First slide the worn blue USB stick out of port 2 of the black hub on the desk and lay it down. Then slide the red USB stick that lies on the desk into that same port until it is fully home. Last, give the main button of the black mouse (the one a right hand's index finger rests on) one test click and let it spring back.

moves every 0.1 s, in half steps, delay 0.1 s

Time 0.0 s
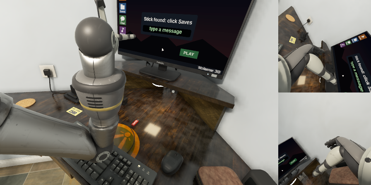C530 R537545251507505600597478494081t513490603i518589604m503590605r489590602l476588586e479603161 L489524369559504581574458448081t513510603i518411604m503411605r489410602l476412586e476592319

hold
Lm500501500
Li498500500m500516499r500509501l500502501
Li496500500m500537488r500536496l502520506
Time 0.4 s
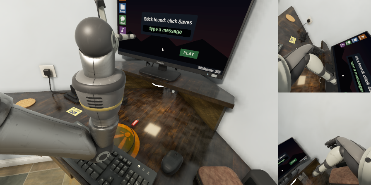C530 R537545251507505600597478494081t513490603i518589604m503590605r489590602l476588586e479603161 L489524369559504581574458448081t513510603i517411604m503415605r489412602l476413586e476592319

Li496500500m501547468r502554473l505545497
L500500500i497500500m502536463r502544457l506552473
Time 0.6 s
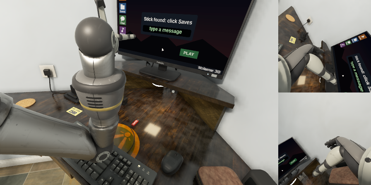C530 R537545251507505600597478494081t513490603i518589604m503590605r489590602l476588586e479603161 L489524369559504581574458448069t513510603i514411604m504448593r489446597l478434591e476592319

Lm501516473r502521462l504533460
hold
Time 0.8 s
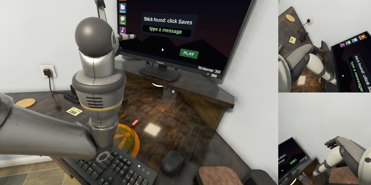C530 R537545251507505600597478494081t513490603i518589604m503590605r489590602l476588586e479603161 L489524369559504581574458448061t513510603i513411604m505463569r491467564l482468565e476592319

Lm500501495l500500488
Lm500500496r500499496l500500496
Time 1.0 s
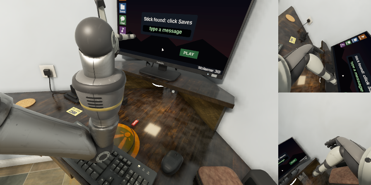C530 R537545251507505600597478494081t513490603i518589604m503590605r489590602l476588586e479603161 L489524369559504581574458448061t513511603i513411604m505464566r491467559l482468552e476592319

L498506507498504507500t500497501i500503501l500500498e503502495
L496514516495510518500t500493501i500507501e504504486
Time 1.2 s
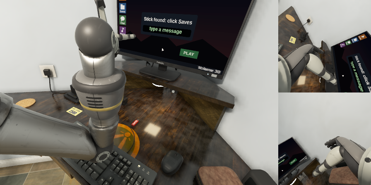C530 R537545251507505600597478494081t513490603i518589604m503590605r489590602l476588586e479603161 L489524369560505580575459447060t513510603i513412604m505463563r491467557l482468551e476592318

L493522525494518527500t500491499i500510498e498506492
L487530531492524536500t500490494i500510493e496506495
